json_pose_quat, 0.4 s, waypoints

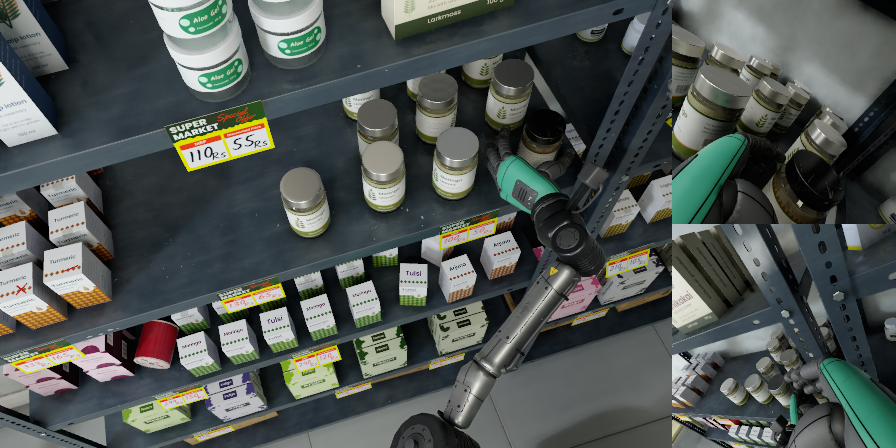R 413 -190 309, 8 89 -45, 98 -14 -11, 96, tips 15 -12 123, 21 106 124, 4 106 125, -13 107 122, -28 104 102. L 610 -157 56, 61 -72 -34, -77 -64 0, 86, tips 15 4 124, 21 -97 126, 4 -97 125, -12 -98 122, -28 -98 106. Camera 183 292 840, 48 -12 -87, -40 -91 -10
{"right": {"position": [0.413, -0.190, 0.309], "rotation": [0.377, -0.662, -0.536, -0.364], "gripper": 0.096, "thumb": [0.015, -0.012, 0.123], "index": [0.021, 0.106, 0.124], "middle": [0.004, 0.106, 0.125], "ring": [-0.013, 0.107, 0.122], "little": [-0.028, 0.104, 0.102]}, "left": {"position": [0.610, -0.157, 0.056], "rotation": [0.242, 0.742, -0.346, 0.521], "gripper": 0.086, "thumb": [0.015, 0.004, 0.124], "index": [0.021, -0.097, 0.126], "middle": [0.004, -0.097, 0.125], "ring": [-0.012, -0.098, 0.122], "little": [-0.028, -0.098, 0.106]}}

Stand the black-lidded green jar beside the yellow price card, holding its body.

{"right": {"position": [0.414, -0.190, 0.308]}, "left": {"position": [0.611, -0.158, 0.055], "rotation": [0.244, 0.741, -0.349, 0.519], "gripper": 0.080, "thumb": [0.015, -0.002, 0.124], "index": [0.021, -0.093, 0.126], "middle": [0.004, -0.092, 0.125], "ring": [-0.012, -0.093, 0.122], "little": [-0.028, -0.097, 0.106]}}
